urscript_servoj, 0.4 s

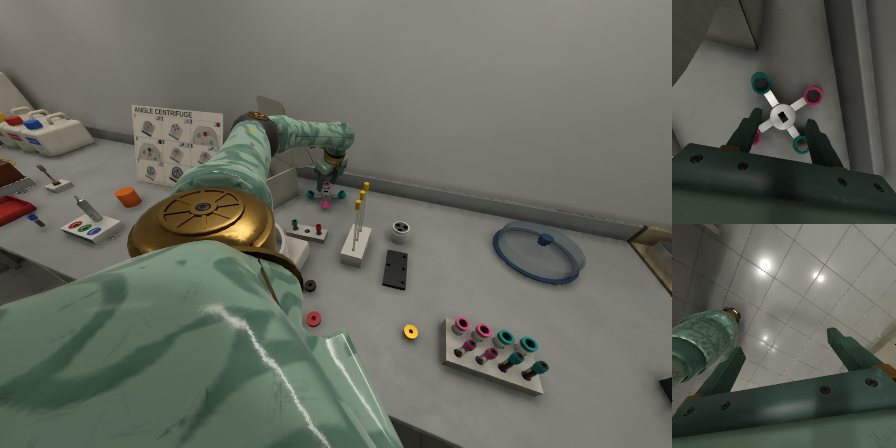R joints 92 31 80 94 48 131 9, 199 -677 196, 0 0 -100, 0 -100 0, 110. L joints 92 79 -102 59 105 -86 119, 390 731 68, -10 29 -95, 94 34 0, 58. Torso joints 287. Base. Head 65 43. Camera 122 75 528, 31 66 -68, 91 -42 0
servoj([1.5993, 0.5442, 1.3981, 1.6358, 0.8383, 2.2912, 0.1489]) # right
rq_move(0) # right
servoj([1.6037, 1.3802, -1.7829, 1.0275, 1.8407, -1.5090, 2.0837]) # left
rq_move(121) # left
set_torso([0.287])
set_base([0.000, 0.000, 0.0000])
set_head([1.1324, 0.7507])

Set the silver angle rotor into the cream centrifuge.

servoj([1.6012, 0.5451, 1.3975, 1.6358, 0.8370, 2.2913, 0.1478]) # right
servoj([1.5935, 1.3252, -1.9244, 0.9599, 1.8794, -1.3605, 2.0378]) # left
set_base([0.000, 0.000, -0.0002])
